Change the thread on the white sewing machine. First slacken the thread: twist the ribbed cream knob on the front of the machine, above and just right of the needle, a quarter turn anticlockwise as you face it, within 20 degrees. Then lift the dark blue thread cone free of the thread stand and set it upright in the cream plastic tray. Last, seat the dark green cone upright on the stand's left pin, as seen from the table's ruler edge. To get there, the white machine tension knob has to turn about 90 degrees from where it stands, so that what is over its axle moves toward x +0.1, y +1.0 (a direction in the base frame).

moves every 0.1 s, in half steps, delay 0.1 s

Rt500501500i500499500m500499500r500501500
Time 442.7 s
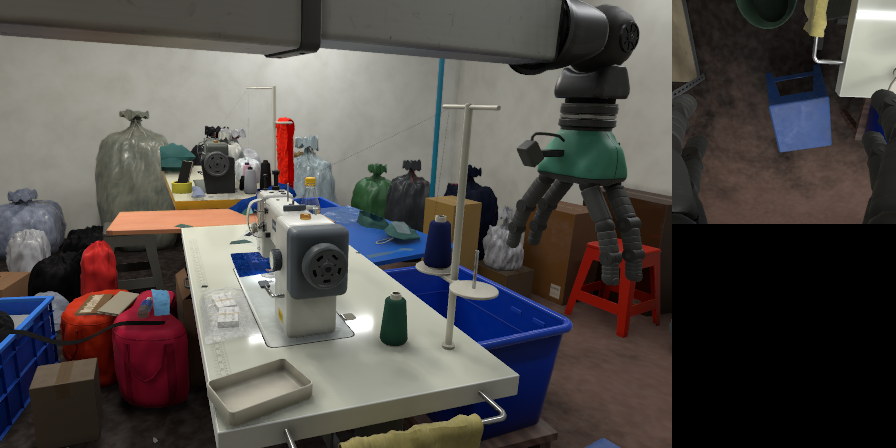C514 R572543392500600500462500593126t518426647i518574647m482574647r482426647e550481381

R491500506501504499500t500509500i500491500m500491500r500509500
R476500521506510497500t500512500i500488500m500488500r500512500
R456498538510520496500t500511500i500489500m500489500r500511500
R437498547513528496500t500507499i500490499m500490499r500510499
R429498553514530495500t500506500i500489500m500489500r500511500
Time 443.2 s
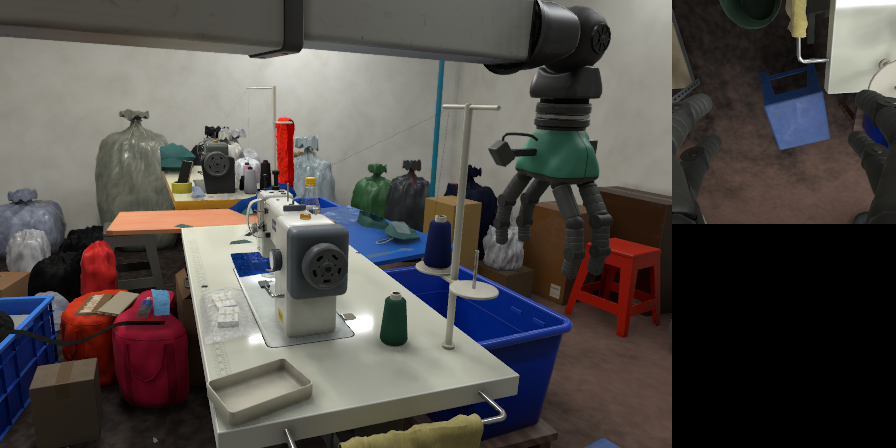C514 R566543398503600505473496596105t518439647i518561647m482561647r482439647e544481383

R429496559516530493500t500505500i500489500m500489500r500511500
R431496556516532493500t500506500i500488500m500488500r500512500
R430494557517532495500t500507500i500489500m500489500r500511500
R430492557517530495500t500508500i500489500m500489500r500511500
R436492554516530493500t500509500i500488500m500488500r500512500
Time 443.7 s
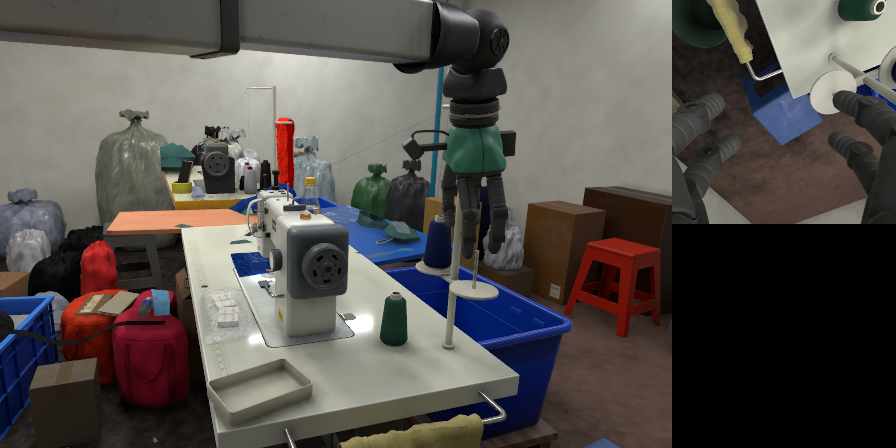C514 R546542415512598518502482598078t518449647i518543647m482543647r482457647e521481389

R436490554517532495500t500509500i500488500m500488500r500512500
R434490553517532495500t500509500i500488500m500488500r500512500
R436488552517532495500t500511500i500489500m500489500r500511500
R434488550517530495500t500512500i500494500m500494500r500506500
R429490550517530497500t500512500i500496500m500496500r500504500
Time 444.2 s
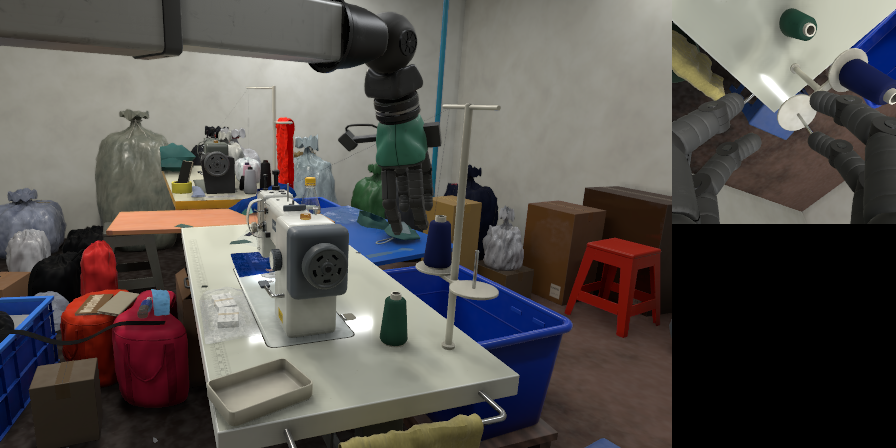C514 R528539430525593527529466589045t518465647i518526647m482526647r482474647e497481396

R432488547517532497500t500503499i500494498m500494498r500506498
R436486549518532496500t500510497i500482494m500482494r500518494
R433486549518530496500t500503499i500497499m500497499r500503499
R433484549518530496500t500510498i500490497m500490497r500510497
R431484550520530497500t500499502i500510503m500510503r500490503
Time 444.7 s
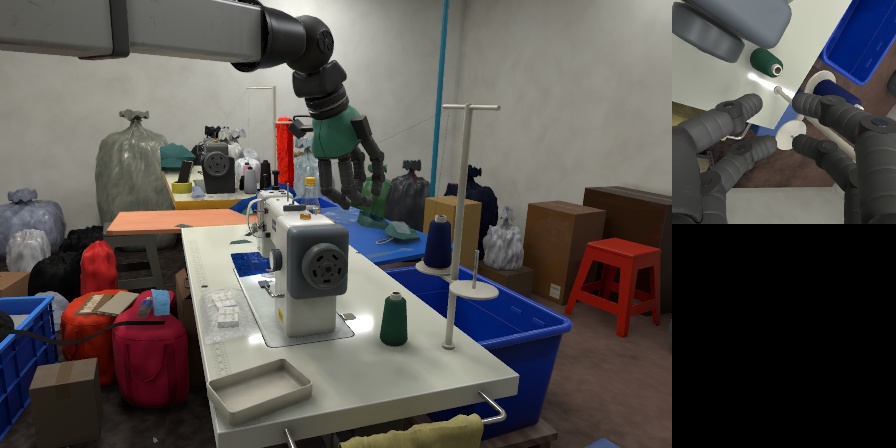C514 R510535444537587533552451570022t518477645i518515644m482515644r482485644e473481404

R430486546518530499500
R430486543518530499500
R432484544520528497500
R432482544520528497500
R430484546521528499500
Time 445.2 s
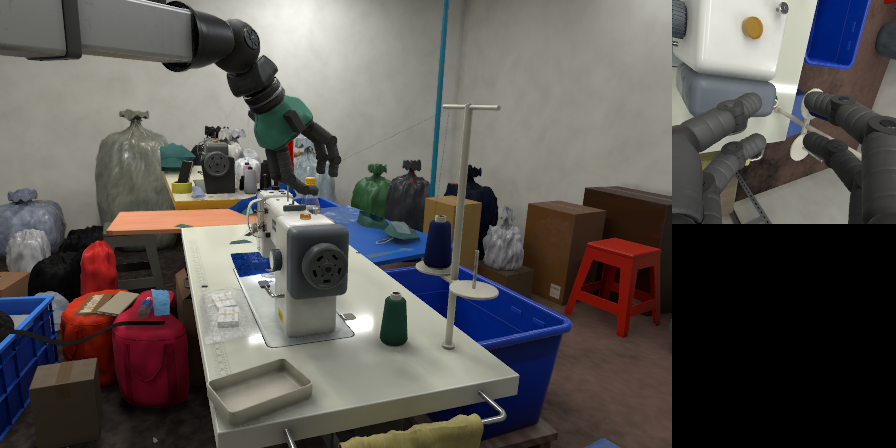C514 R491530457549580536567440543031t518476647i518523646m482523646r482477646e450481413

R430482546521528499500
R432482544521528499500
R432482542521528499500
R434480542523528497500
R433480546523526497500
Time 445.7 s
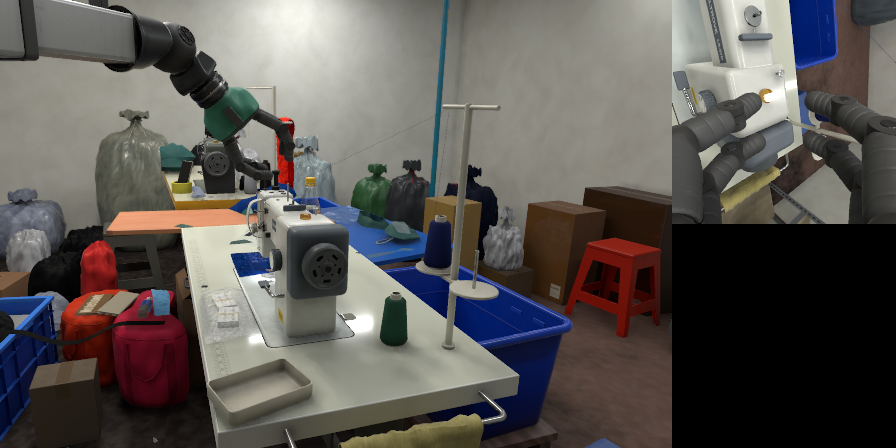C514 R472525469560571536573433511031t518476647i518524646m482524646r482476646e428481423

R432480544523526497500
R434480539523528497500
R436476537524528496500
R433478540524526496500
R433478540524526496500
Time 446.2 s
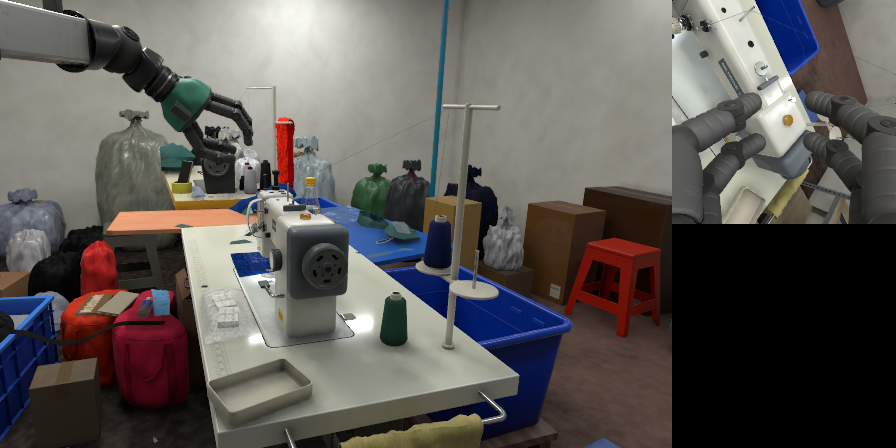C514 R454519481572561534569431477031t518476647i518524646m482524646r482476646e406481434

R433478540524526496500
R442484529520524497500
R457486519514518497500
R474492514510510499500
R487498507
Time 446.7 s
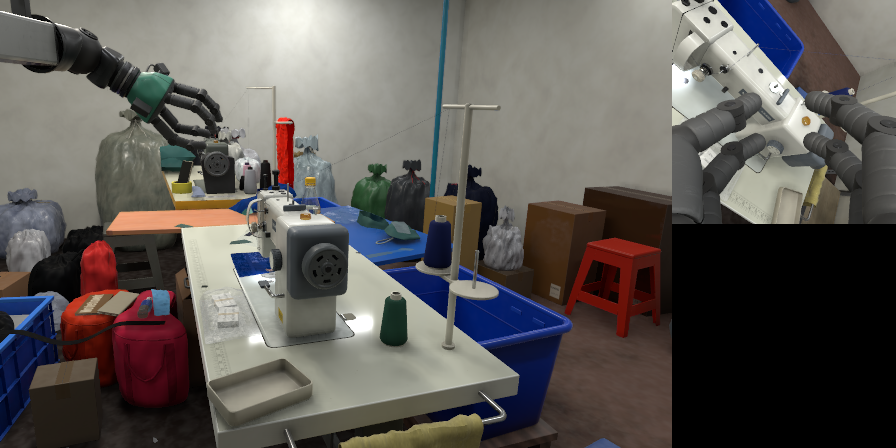C514 R439514489580553528560436452031t518476647i518524646m482524646r482476646e388481446

hold
hold
R503496503501500499500
R504488513506502494500
R503478523510504490500
R505460537516506482500
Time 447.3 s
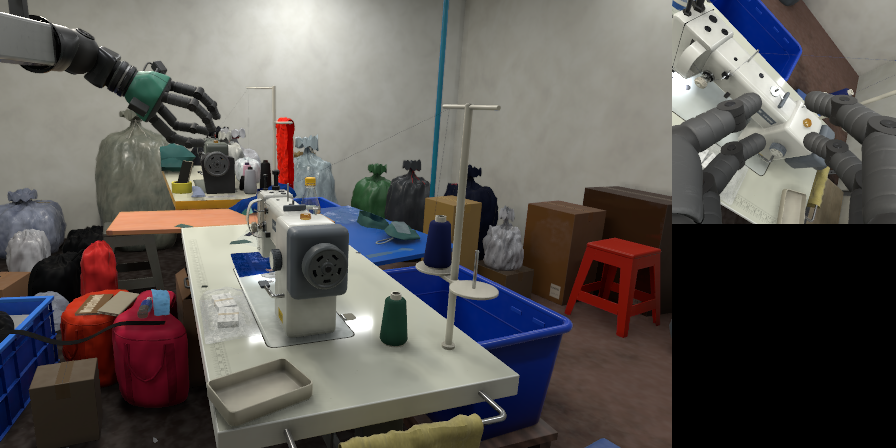C514 R439513490581551529558436449031t518476647i518524646m482524646r482476646e386481448

R505446551522506476500
R502438557524506473500
R501434555527506473500
R501432552527506473500
R501440550524506476500
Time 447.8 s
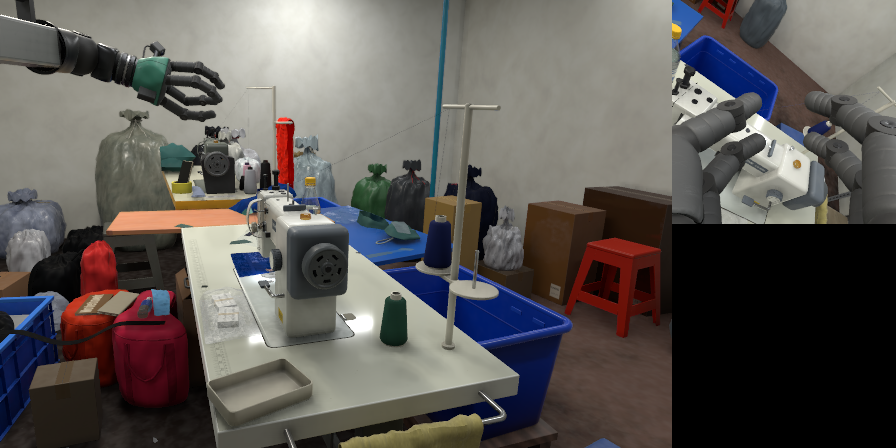C514 R440498504591527532541438433031t518476647i518524646m482524646r482476646e382481459

R498450541520504480500
R498458524514504483500
R500476511507502490500
hold
hold
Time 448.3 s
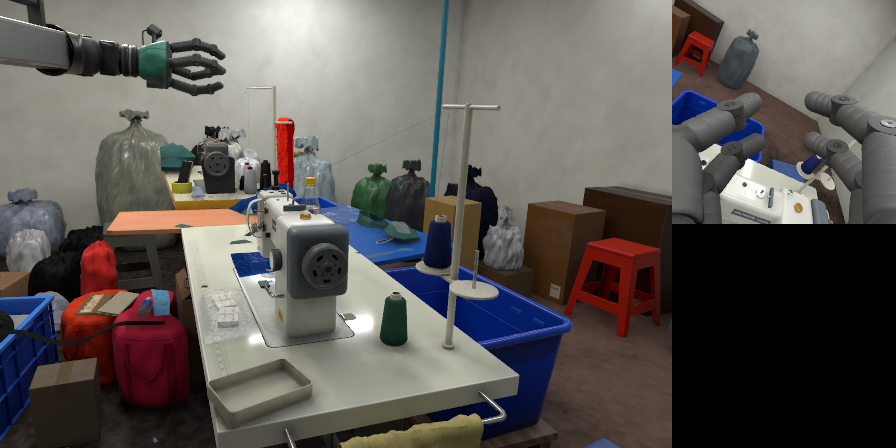C514 R440485513595506530528444422031t518476647i518524646m482524646r482476646e380481469

hold
R500502500
R500508500e500506500
R500514500e500514500
R500522500e500522500
R500528500e500528500
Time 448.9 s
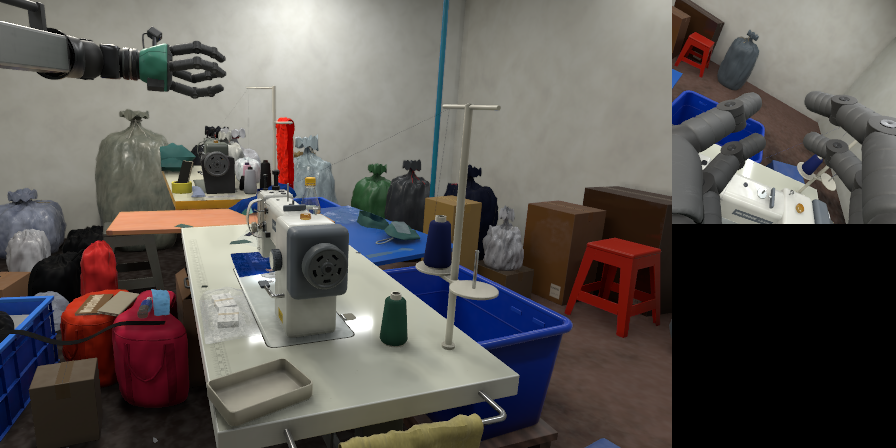C514 R440487513595506531528444422031t518476647i518524646m482524646r482476646e380483469

R500534500e500534500
R500542500e500538500
R500548500e500542500
R500554500e500544500
R500556500e500544500
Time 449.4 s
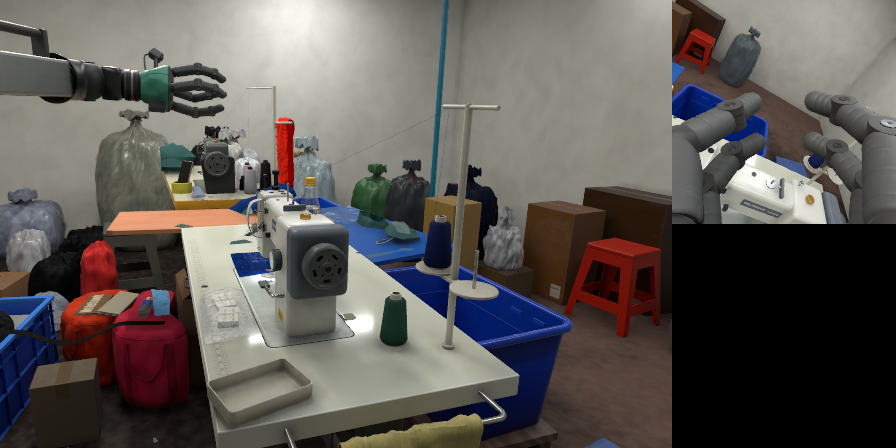C514 R440498513595507531529444422031t518476647i518524646m482524646r482476646e380493469

R500552500e500542500
R500546500e500542500
R500548500e500542500
R500548500e500542500
R500550500e500542500
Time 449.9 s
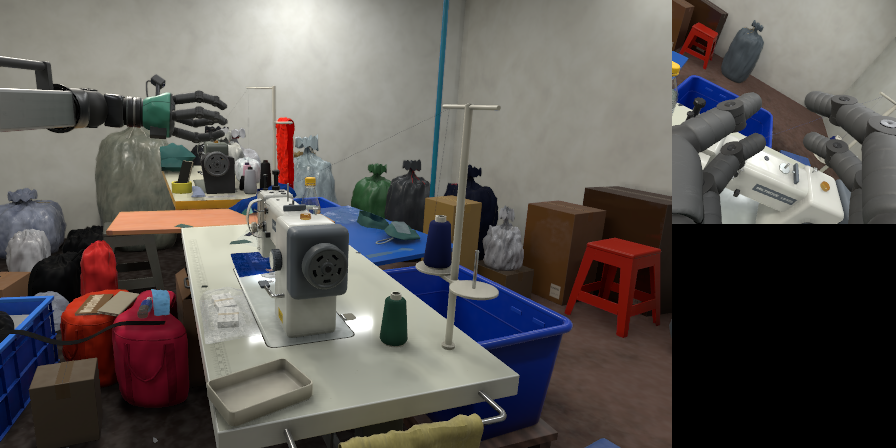C514 R440511513595508531529444423031t518476647i518524646m482524646r482476646e380505469

R500550500e500542500
R500550500e500542500
R500550500e500542500
R499546501e500542500
R499546501e500542500
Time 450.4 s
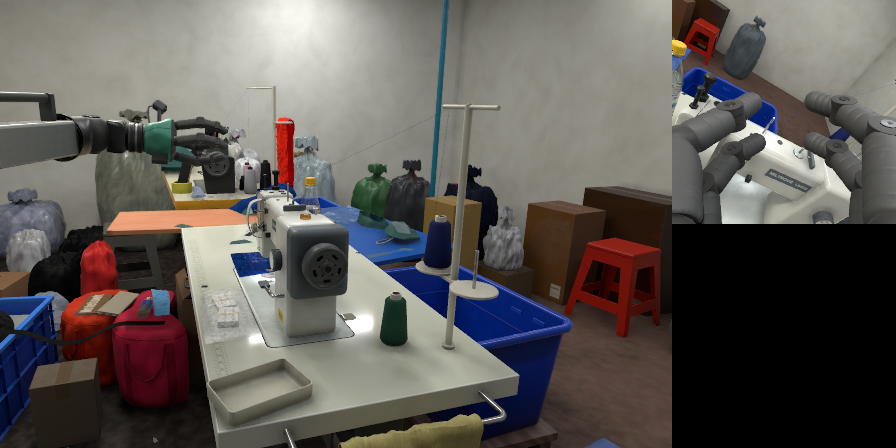C514 R440524513595508531530444423031t518476647i518524646m482524646r482476646e380518469

R500548500e500542500
R500550500e501542499
R500550500e500542500
R500550500e500542500
R500548500e500542500
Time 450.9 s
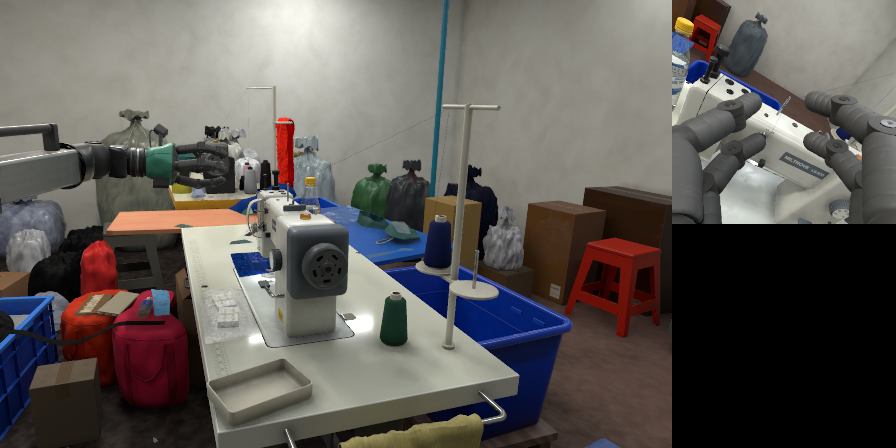C514 R440537513595508531530444423031t518476647i518524646m482524646r482476646e380530469

R500548500e500542500
R500548500e500542500
R500546500e500542500
R500548500e500542500
R500550500e500542500
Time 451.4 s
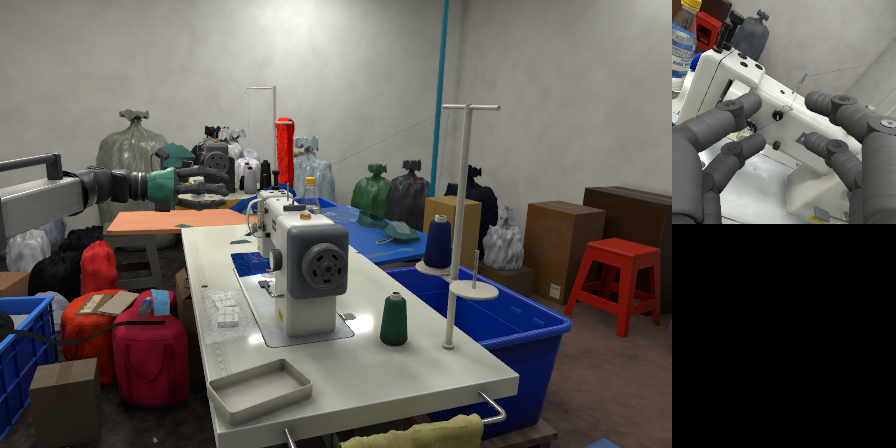C514 R440549513595507531529444423031t518476647i518524646m482524646r482476646e380543469

R500550500e500542500
R500548500e500542500
R500548500e500542500
R500548500e500542500
R500548500e500542500
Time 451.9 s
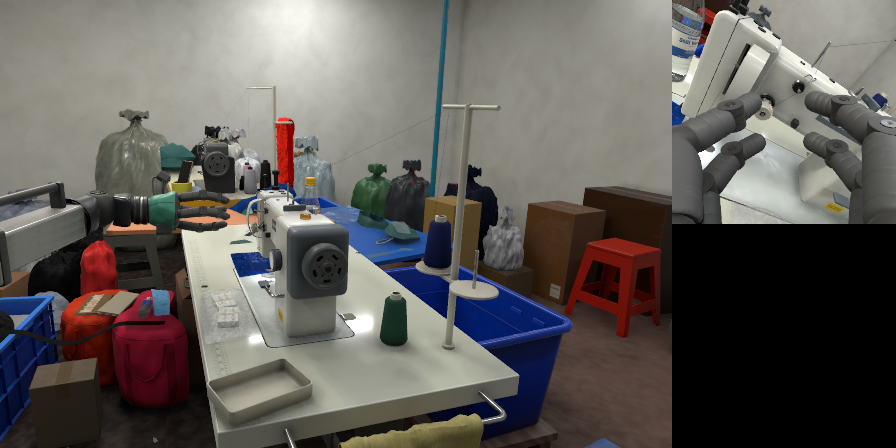C514 R440561513595508531529444423031t518476647i518524646m482524646r482476646e380555469

R500548500e500542500
R500544500e500542500
R500536500e500542500
R500528500e500534500
R500520500e500520500
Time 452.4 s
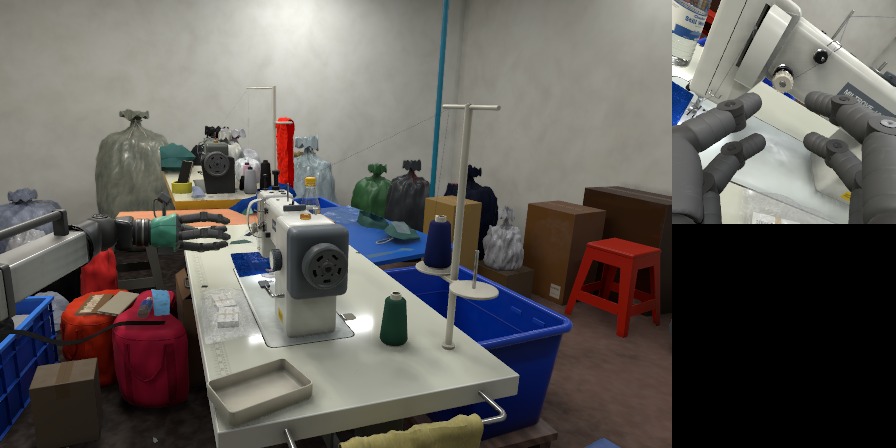C514 R440573513595506531528444422031t518476647i518524646m482524646r482476646e380568469

R500510500e500510500
R500504500
hold
hold
R516500504
R532500507
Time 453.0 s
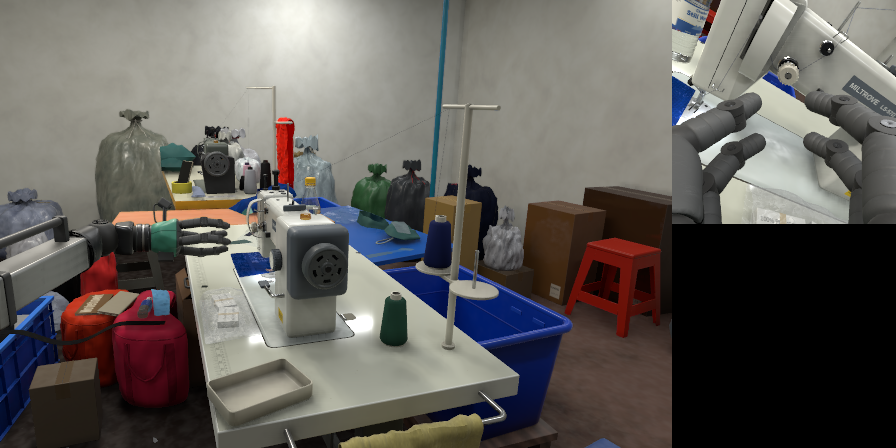C514 R440574513595506531528444422031t518476647i518524646m482524646r482476646e380571469

R545498515501498499500
R549498516
R547498513501500499500
R537498509
R530500507
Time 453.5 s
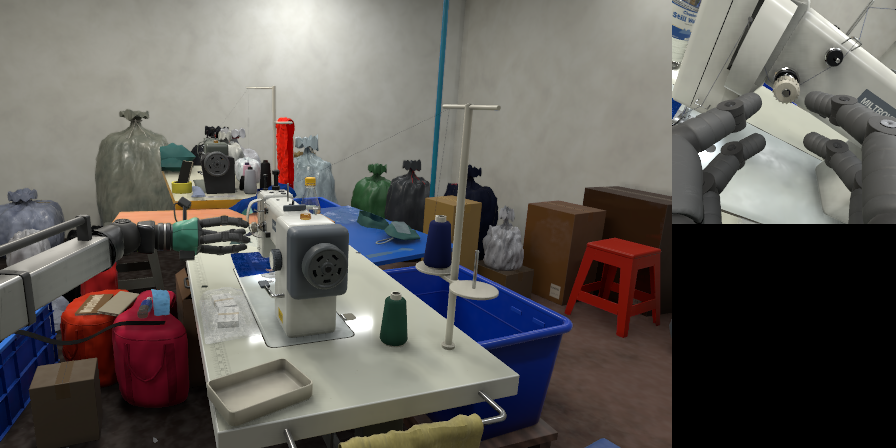C514 R451574516595505531529444422031t518476647i518524646m482524646r482476646e390571472

R520500506
R510500504
hold
hold
Rt500496500
Rt500503500i500496500m500496500r500504500
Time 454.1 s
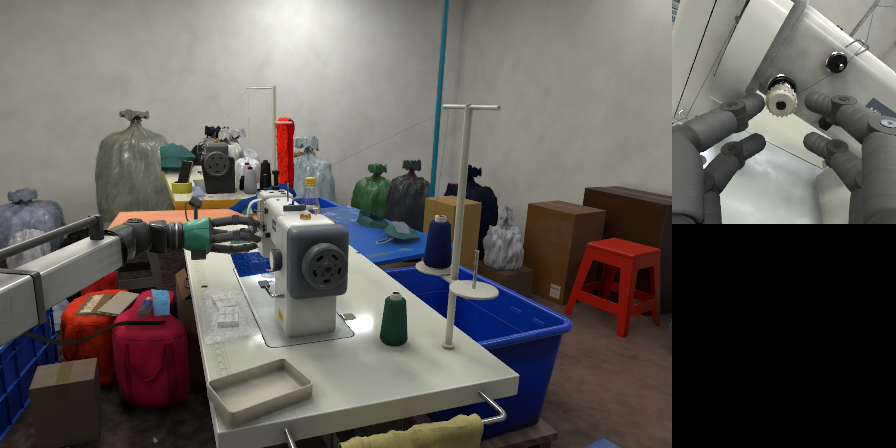C514 R456574517595505531529444422029t518478646i518524646m482524646r482476646e394571473

Rt500510500i500488500m500488500r500512500
Rt500510501
Rt500501500i500496499m500496499r500503499
Rt500508495i500486493m500489494r500511494
Rt500518490i500473485m500478487r500523487
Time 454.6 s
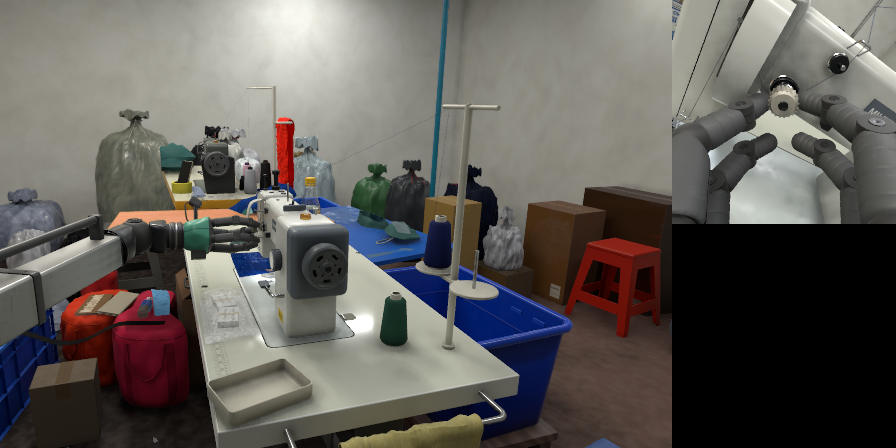C514 R456574517595505531529444422018t518483647i518517647m482513646r482486646e394571474

Rt500524487i500468481m500472483r500528483
Ri500469482m500480488r500520488
Rt501525488i500467482m500478488r500522488
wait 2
R497496500489498494500
R499496499476498490500
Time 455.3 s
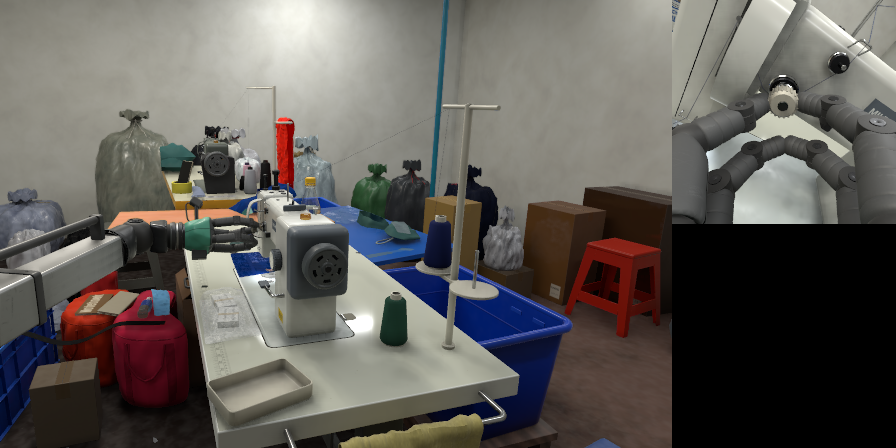C514 R456574518595505531528443423015t518485646i518515646m482505642r482495642e394571474

R499494496462498484500
R500494494449498480500
R500494494445498478500
R500492494444498477500
R499492496444498477500
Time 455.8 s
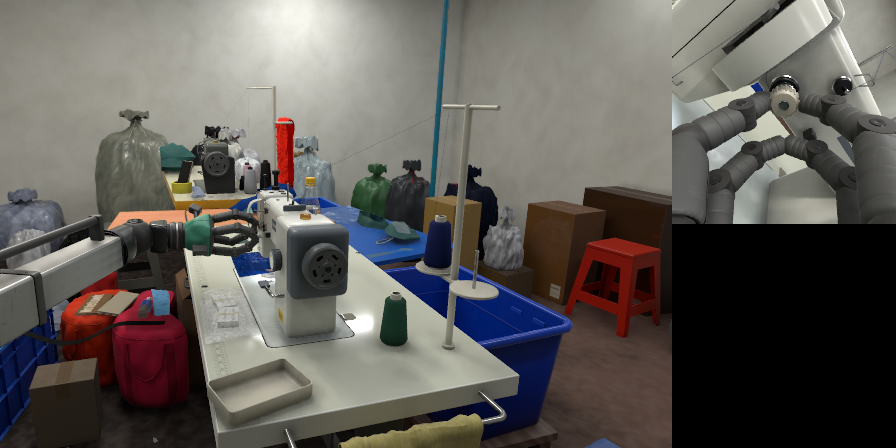C514 R457573516595503531518413454014t520485645i518516646m482505642r482495642e395571473

R499488499445498475500
R497486500444498474500t498523488i501466481m500478487r500522487
R497490503442498475500
R496492501444500477500
R496492504444500477500
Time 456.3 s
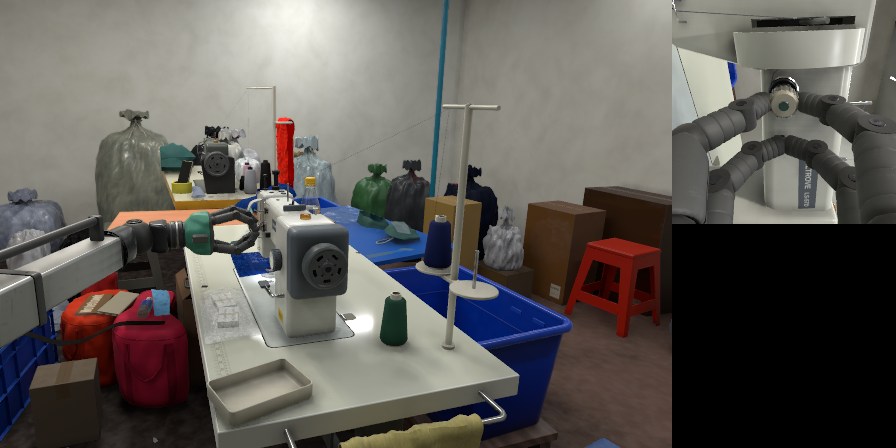C514 R457570516595499531497400504014t519485646i518516646m482505642r482495642e395571472

R494492506442500475500i501466481
R494494503444502477500i501465480
R494494506444502477500i501465480
R494494506444502477500i502465480
R496496504454502481500i502465480
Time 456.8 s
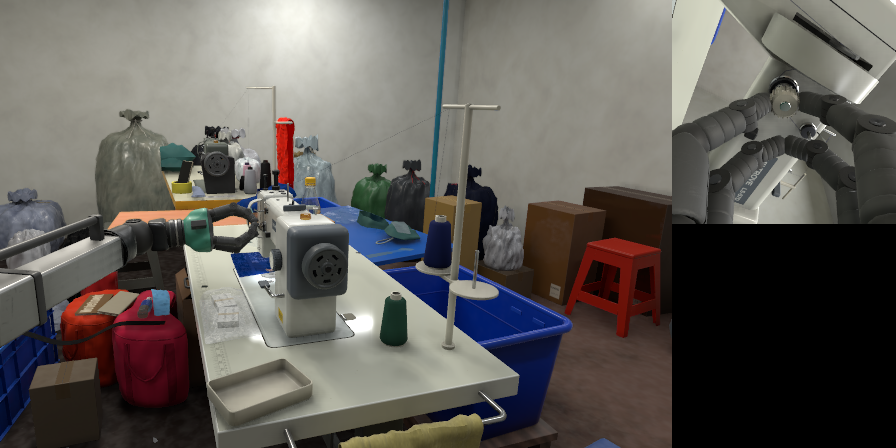C514 R457568516595495531478418554014t519486645i518516646m482505642r482495642e395571472

R496498507468500487500i502465480
R496500504482500493500i502465480
Ri502465480
Ri502465480
Ri502465480
Rt499518492i502473486m500483491r500517491
Rt500506497i501490496m500494497r500506497
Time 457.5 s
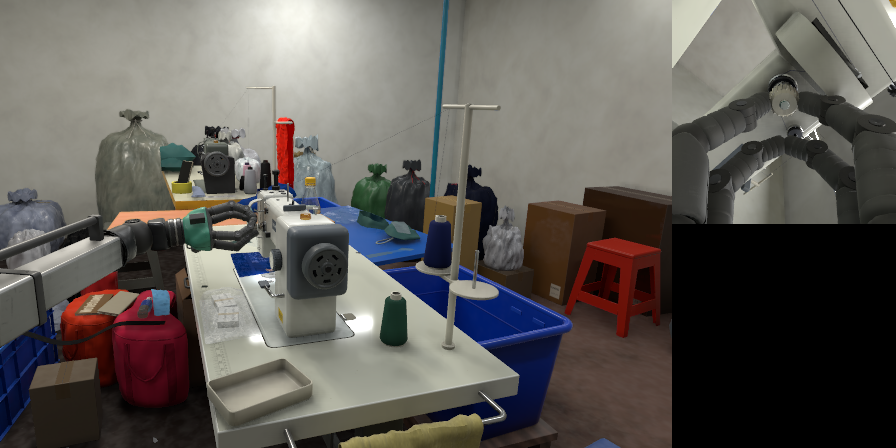C514 R456567517594493532472432568015t519485646i518516647m482506642r482495642e394571472

Rt500499500i500501500m500501500r500499500
R494502503t500498500i500502500m500502500r500498500
Rt500497500i500503500m500503500r500497500
R494502503t500497500i500504500m500503500r500497500
Rt499494500i500507499m500511502r500489502
R496502501t499496500i500508499m500512503r500487503
R496502501t499497500i500509500m500511503r500489503
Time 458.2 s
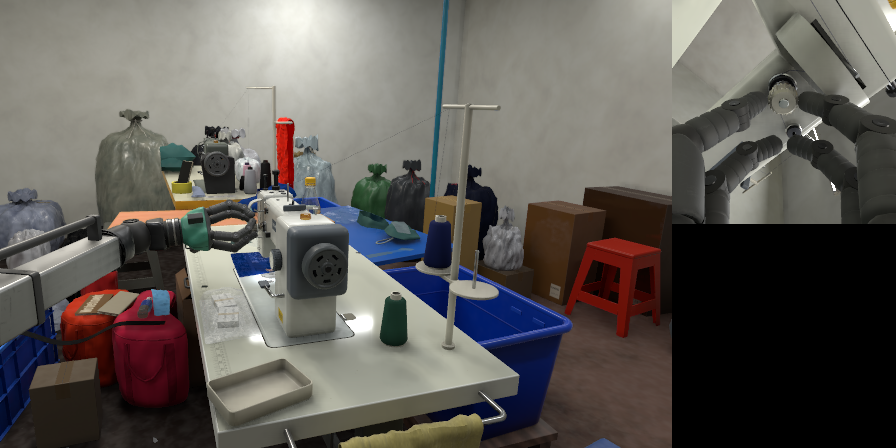C514 R455567517595493532472433569023t519479646i518519646m482511643r482489643e394571472

R492502500i500508501m500507502r500493502
R487502498i500508501r500496501
R486500497t500499501m500503501
R483500497i500504502
R482500496i500500501
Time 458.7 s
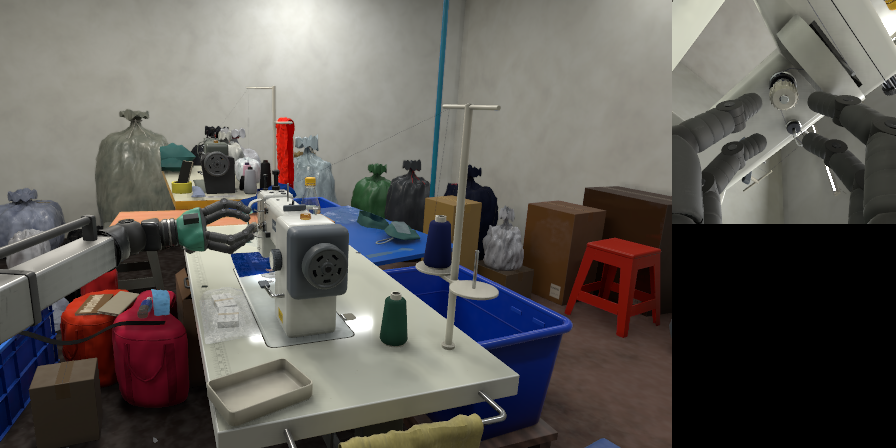C514 R453567516595494532472433569035t518476646i518527646m482523646r482477646e391571472

R486500494i500496500
hold
Ri500497500
Ri500498500
hold
R500500500
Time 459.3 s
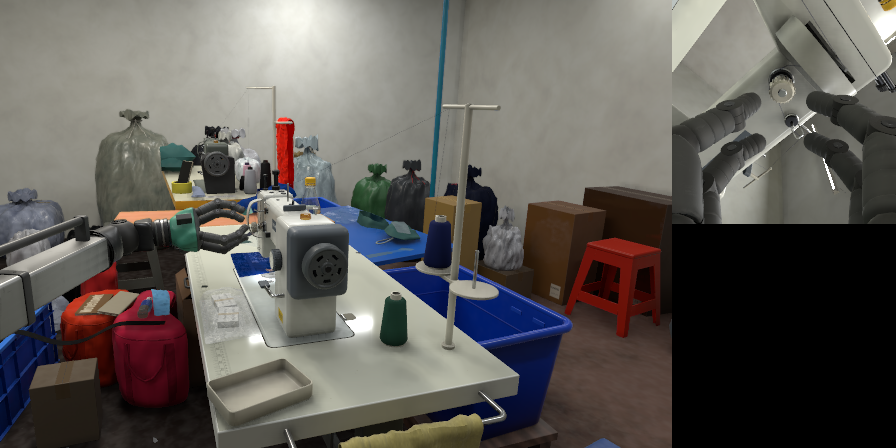C514 R450567515595494532472433569033t518476647i518525647m482524647r482477646e389571471

R500496500
R500486500e500488500
R500476500e500476500
R500468500e500468500
R500460500e500462500
R500452500e500458500
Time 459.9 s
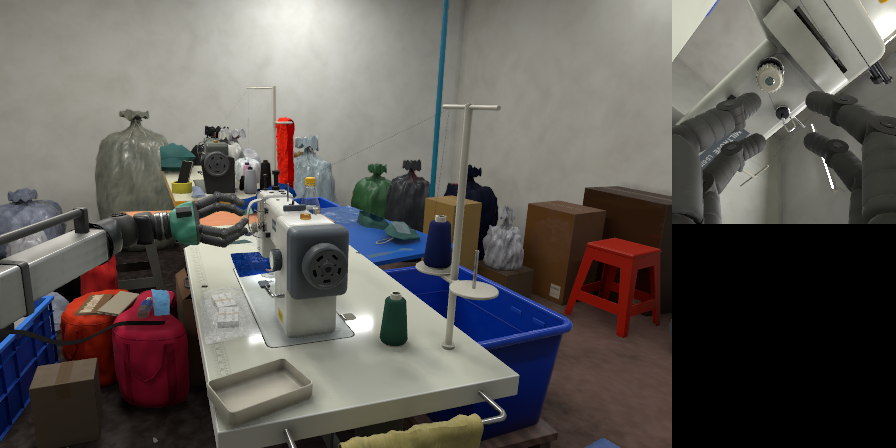C514 R450562515595494532472433569032t518476647i518524647m482524647r482477646e389566471

R500444500e500456500
R500446500e500456500
R500450500e500458500
R500450500e500458500
R500450500e500458500
